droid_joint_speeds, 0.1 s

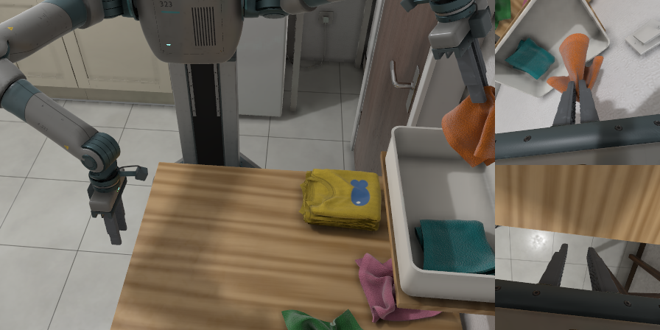R joints 102 28 -119 97 90 -63 -18, 658 -151 132, 13 -1 -99, 99 -7 13, 37. L joints 133 49 -108 66 78 -108 -123, 656 604 587, 21 46 -86, -80 59 12, 8. Torso joints 725. Base. Camera 1388 198 1184, -68 -2 -74, -2 100 -1

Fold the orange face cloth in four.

[0.00, 0.00, 0.00, 0.01, 0.00, 0.00, 0.01, 0.71, -0.11, -0.12, -0.08, -0.23, 0.03, -0.14, -0.60, 0.96, 0.000, 0.000, 0.000, 0.00]
